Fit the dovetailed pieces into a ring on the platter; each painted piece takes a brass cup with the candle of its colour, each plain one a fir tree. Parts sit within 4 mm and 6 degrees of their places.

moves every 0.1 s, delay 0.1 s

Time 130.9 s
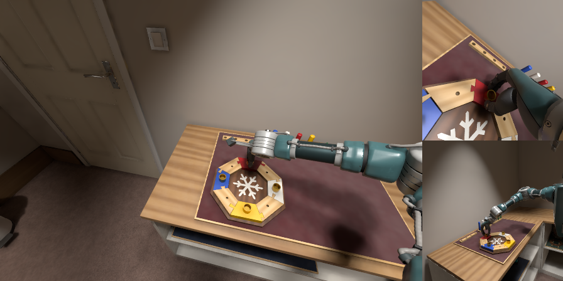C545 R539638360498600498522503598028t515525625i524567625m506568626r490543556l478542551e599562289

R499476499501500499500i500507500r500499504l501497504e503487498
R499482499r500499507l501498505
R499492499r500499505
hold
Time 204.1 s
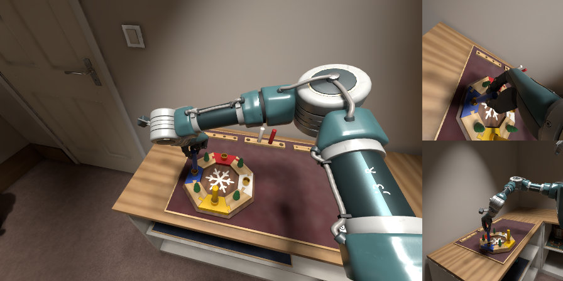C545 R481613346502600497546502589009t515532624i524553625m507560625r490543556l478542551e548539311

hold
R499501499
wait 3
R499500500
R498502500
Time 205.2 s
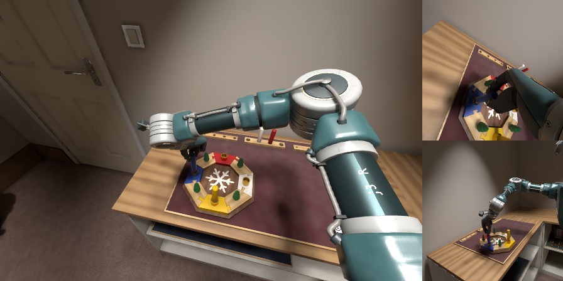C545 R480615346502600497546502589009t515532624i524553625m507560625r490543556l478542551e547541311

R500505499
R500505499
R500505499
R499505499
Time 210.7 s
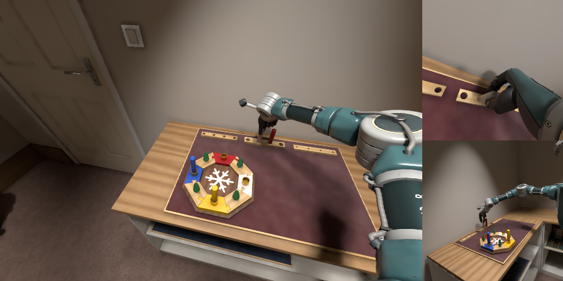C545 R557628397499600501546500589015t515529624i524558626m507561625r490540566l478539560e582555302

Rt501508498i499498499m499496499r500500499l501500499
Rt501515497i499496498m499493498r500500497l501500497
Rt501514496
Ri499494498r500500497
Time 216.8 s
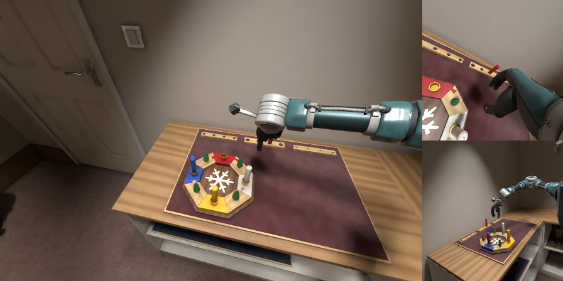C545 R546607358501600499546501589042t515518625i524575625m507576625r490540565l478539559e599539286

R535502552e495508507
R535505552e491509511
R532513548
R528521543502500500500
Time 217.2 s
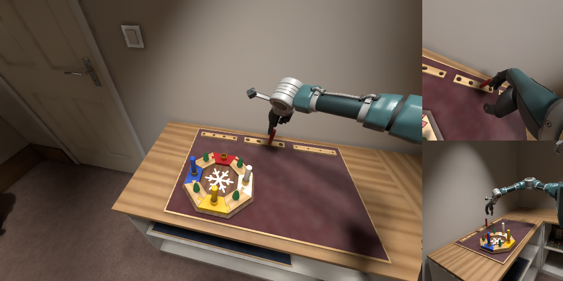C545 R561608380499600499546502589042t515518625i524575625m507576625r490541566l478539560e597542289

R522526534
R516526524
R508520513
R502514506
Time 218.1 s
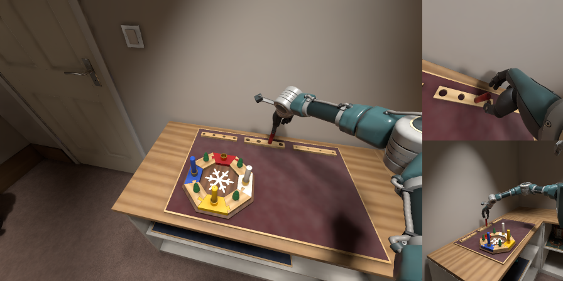C545 R570621395499600500546500589042t515518625i524575625m507576625r490541566l478539560e590552296

R498505499t500506500i500495500m500495500
R498510499
R499513499i500495500m500495500
R499513499t500505500i500495500m500495500e496505503
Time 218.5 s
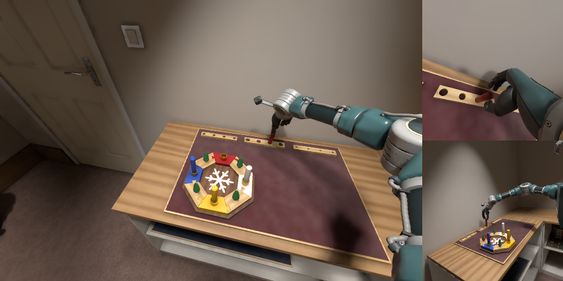C545 R570624395499600500546500589033t515523625i524571625m507572625r490541566l478539560e590553296

R499510499t500505500i500495500m500495500
R499505499t500505500i500495500m500495500
R499502499t500505500i500495500m500495500
Rt500505500i500495500m500495500
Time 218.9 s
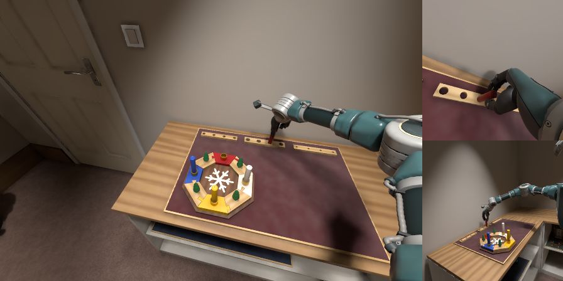C545 R570628395499600500546500589022t515528625i524565625m507566625r490541566l478539560e589554297

Rt500505500i500495500m500495500
Rt500505500i500495500m500495500
Rt500501500i500495500m500499500
Rt500503499i500499499m500499499
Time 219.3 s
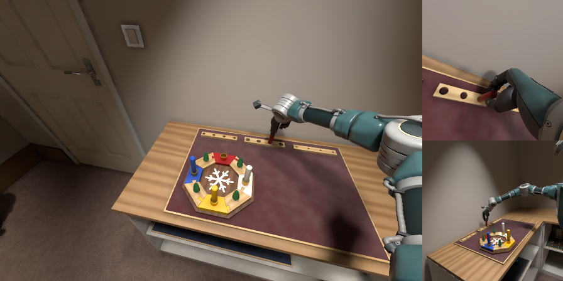C545 R570628395499600500546500589014t515532625i524561626m507562626r490541566l478539560e589554297

Rt501510497i499497499m500496498r500500499l501500499
Rt501517495i499495498m499493497r500500497l501500497
Rt502519493i498492497m499491496
Rt501517494i498491497r500500497
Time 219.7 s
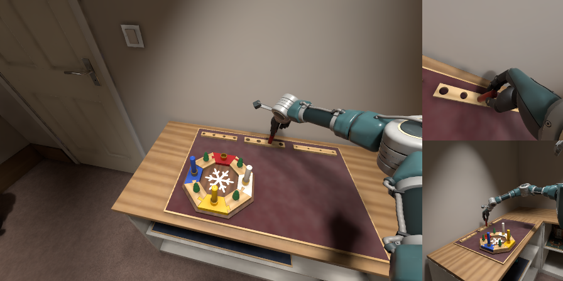C545 R570628395499600500546500589012t515533625i524560626m507562625r490541565l479539559e589554297

Rt501517494m500490496r500500497l500500498
Rl500500498
R499498499r499500497l501501498
R499492498r499500497l501501498
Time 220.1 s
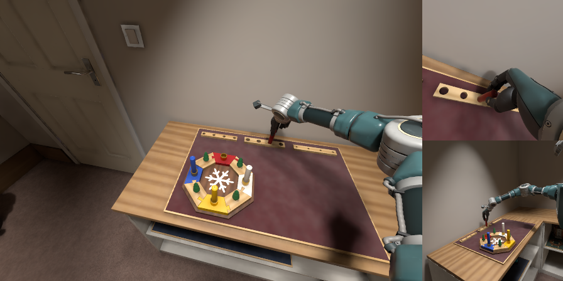C545 R570628395499600500546500589011t516534624i523560625m506562625r491540561l479539556e589554297

R497484498
R490470495r500501497l500500498
R481461490
R467460483l500500498e499476498
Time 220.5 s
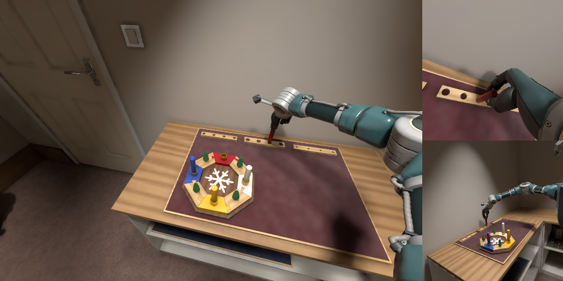C545 R568619393499600501546500589011t516534624i523560625m506562625r490541558l479540553e590552296

R454466477
R445477474500500499500t500516494r500501499l500501499
R443488472
R442495472500500499500e482490510
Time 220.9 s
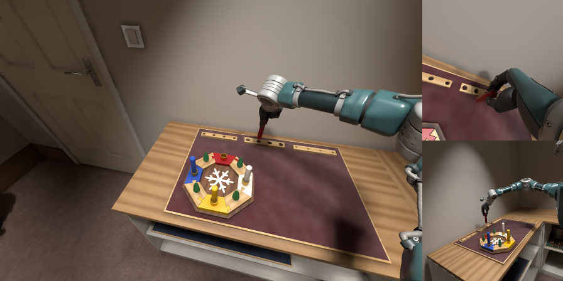C545 R549607384500600501546499589011t515534624i523559625m506562625r490542557l478541551e589543296

R443498472r499501499e478490512
R444500472500500499500e475495514
R446501474e474497514
R454506478e475500513
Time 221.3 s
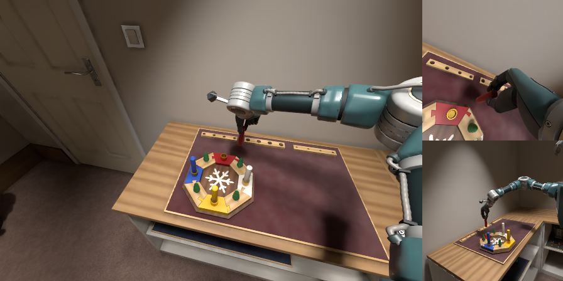C545 R526607373501600501546498589011t515534624i523559625m506561625r490543556l478541551e581539300

R464510482
R476513487500500499500
R485512492
R493509496
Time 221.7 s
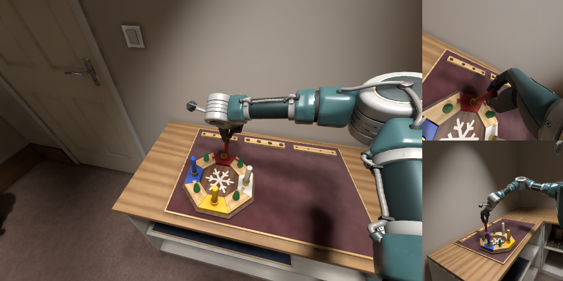C545 R513611366502600501546498589011t515534624i523559625m506561625r489543556l478541551e572540305

R497505498
hold
R499500499
hold
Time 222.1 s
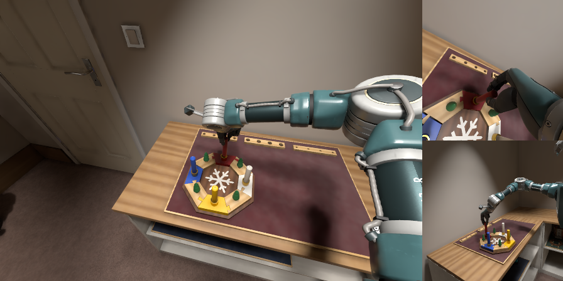C545 R511614366502600501546498589011t515534624i523559625m506561625r489543556l478541551e570541306

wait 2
R499500499
R498502500
R498503500
R498504500
R498504499
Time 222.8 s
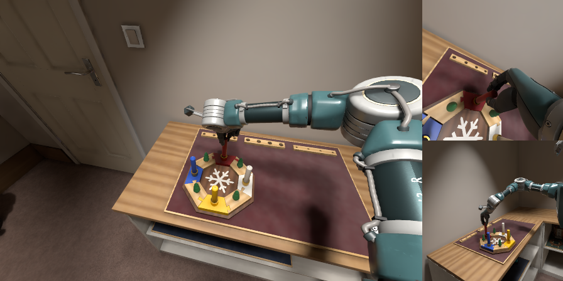C545 R511614366502600501546498589011t515534624i523559625m506561625r489543556l478541551e570542306

R499504499
R499504499
R499505499
R499505499
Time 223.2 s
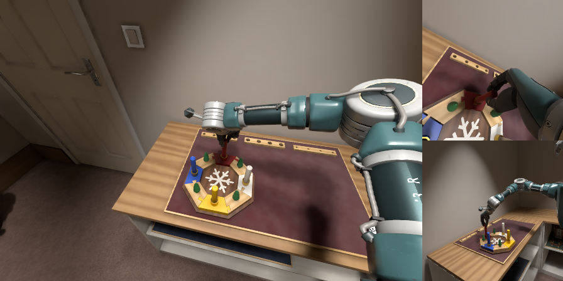C545 R511617366502600501546498589011t515534624i523559625m506561625r489543556l478541551e570543306

R499505499
R499505499
R499505499
R499504499
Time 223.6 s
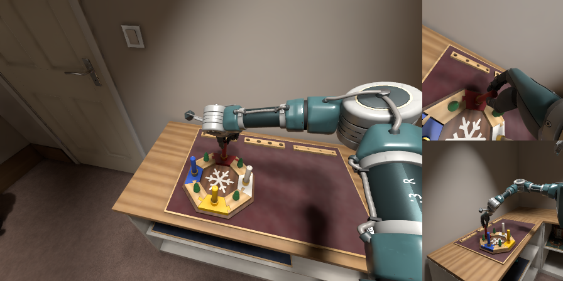C545 R511619366502600501546498589011t515534624i523559625m506561625r489543556l478541551e570545307

hold
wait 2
Rt500508498i499496499m500495498
R499498499t500501500i500499500m500499500
Rt500499500i500501500m500501500
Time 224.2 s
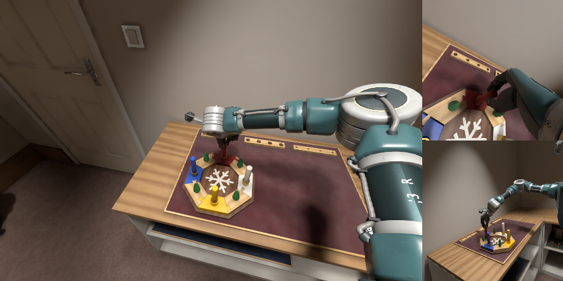C545 R511620366502600501546498589012t515533624i523559625m506562625r489543556l478541551e569545307

Rt500499500i500502500m500502500
Rt500498500i500503500m500502500
R499498499t500498500i500503500m500503500
R499493499t500492500i500509500m500508500r500500503l500500502e500494499
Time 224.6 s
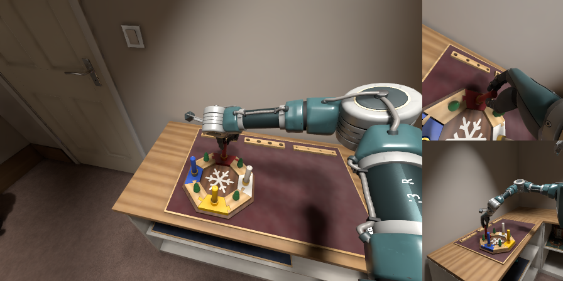C545 R511620366502600501546498589016t515531625i524561626m506564626r489543556l478541551e569545307

R499486499t500488500i500513500m500512500r500499504l500499503e501491498
R496475498m500509500r500498507l501498506e501487497
R491466497e498483497
R479464494500500501500r500501504l500500503e488482500
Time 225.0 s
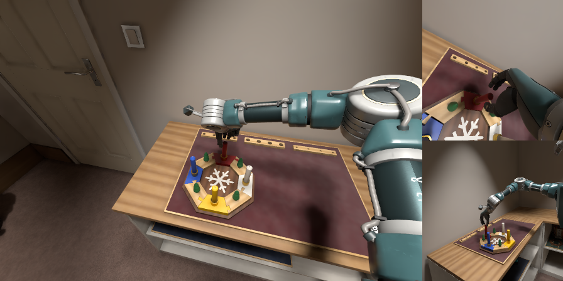C545 R510612366502600501546498589039t515520625i524574626m506575626r490541561l478540556e570542306

R466469490r500500502l500500502
R453479487r500500502
R446488485
R443495485499500501500l501500501e455500509
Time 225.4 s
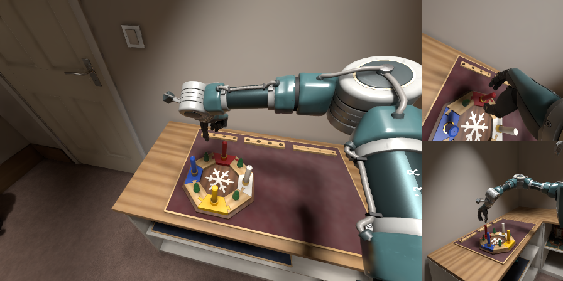C545 R495601362501600501546499589042t515519625i524575626m506575626r490541565l478539558e561535307

R443498484r500499501e453499506
R445500484500500501500e453502504
R448501485500500501500e457512504
R456502488e466522504
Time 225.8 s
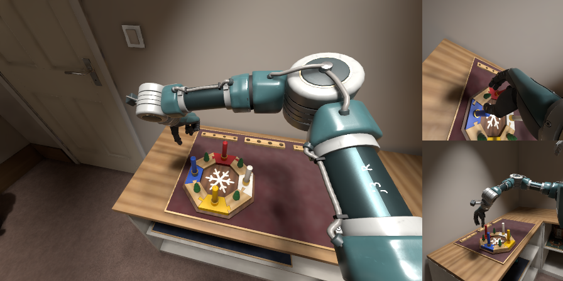C545 R474600356500600500546500589042t515518625i524575626m506575626r490540566l479539559e542535310

R465503490500500501500e473527504
R476502493e482522502
R485501495e488515501
R493500497e494512501
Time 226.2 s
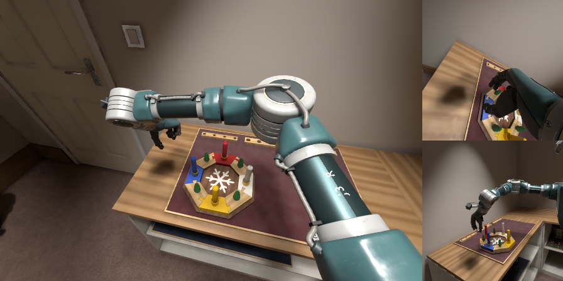C545 R459601351499600500546501589042t515518625i524575626m506575626r490540566l479539559e530544311

Re499509501
hold
hold
hold
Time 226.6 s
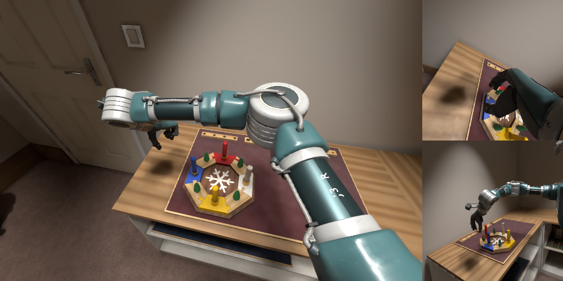C545 R457601351499600500546501589042t515518625i524575626m506575626r490540566l479539559e528547312

hold
hold
hold
hold
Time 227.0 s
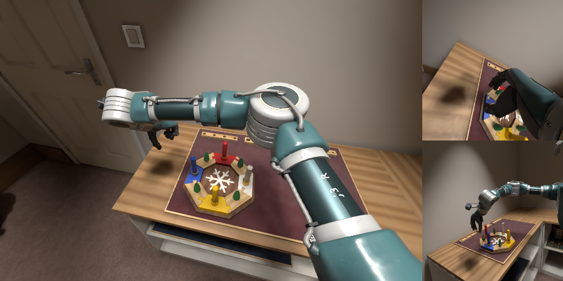C545 R457601351499600500546501589042t515518625i524575626m506575626r490540566l479539559e528547312

hold
hold
hold
hold
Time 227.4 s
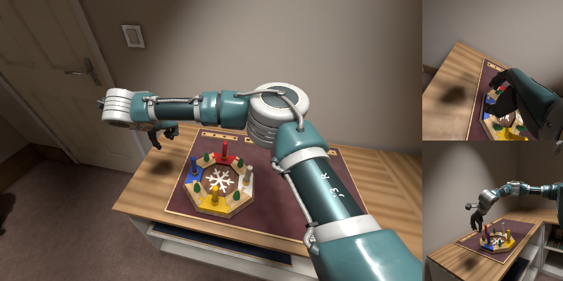C545 R457601351499600500546501589042t515518625i524575626m506575626r490540566l479539559e528547312

done
